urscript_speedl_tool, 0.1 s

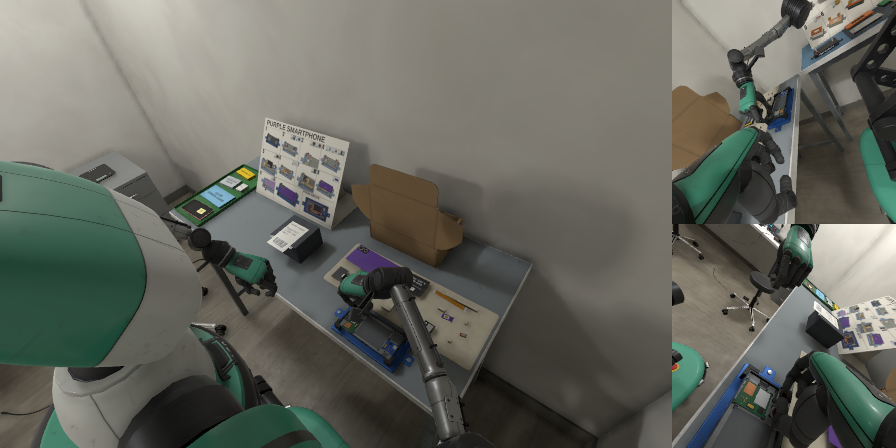R -51 729 463, -3 100 1, -74 -3 67, 4, tips 17 33 107, 18 59 108, 6 45 63, -10 42 56, -22 42 51. L -289 688 496, 13 99 -4, -95 13 27, 8, tips 17 -31 106, 18 -63 107, 6 -44 74, -10 -40 66, -21 -39 60. Base. Camera 760, -9 67 73, 99 14 0

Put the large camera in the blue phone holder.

speedl(in_tool([0.000, 0.000, 0.017, 0.00, 0.00, 0.00]), a=5) # right
rq_move(254) # right
set_thumb([0.000, 0.000, 0.000]) # right
set_index([0.000, 0.000, 0.000]) # right
set_middle([0.000, 0.000, 0.000]) # right
set_ring([0.000, 0.000, 0.000]) # right
set_little([0.000, 0.000, 0.000]) # right
speedl(in_tool([0.000, 0.000, 0.000, 0.00, 0.00, 0.00]), a=5) # left
rq_move(233) # left
set_thumb([0.000, 0.000, 0.000]) # left
set_index([0.000, 0.000, 0.000]) # left
set_middle([0.000, 0.000, 0.000]) # left
set_ring([0.000, 0.000, 0.000]) # left
set_little([0.000, 0.000, 0.000]) # left
set_base([0.000, 0.000, 0.00])
